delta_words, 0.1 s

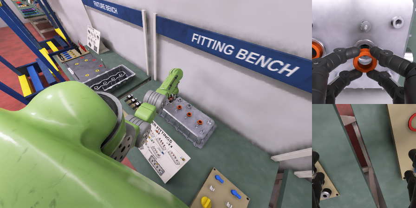R 460 638 -287, 0 100 0, -45 0 89, 126, tips 18 -74 147, 18 74 147, -18 74 147, -18 -74 147. L 135 697 588, 0 100 0, -70 0 71, 13, tips 20 15 145, 18 -13 144, -18 -10 144, -18 12 144. Base. Head 38 53. Camera 806, 0 80 60, 100 0 0

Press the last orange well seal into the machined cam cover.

R right 1 tipaway 0i500500500m500500500 L right 0 tipaway 0 close 13t498483492i503526486m503518491r503478489 B500500500 E499500
